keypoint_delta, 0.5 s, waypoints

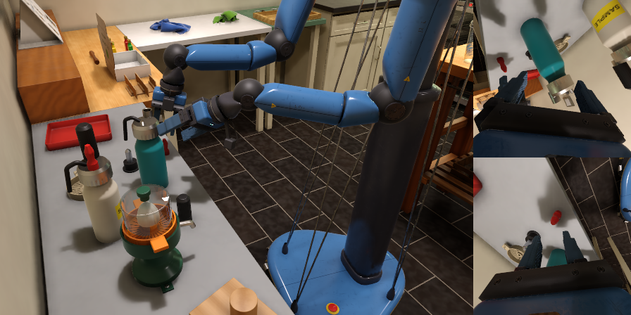R -229 538 975, -26 96 -11, 96 27 6, 43. L -164 461 817, -85 51 12, -44 -57 -70, 94. Base. Camera 640, -1 55 83, 100 1 0

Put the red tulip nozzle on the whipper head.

R467505503553524512554495534 L514577498502471472443387533 B500500500
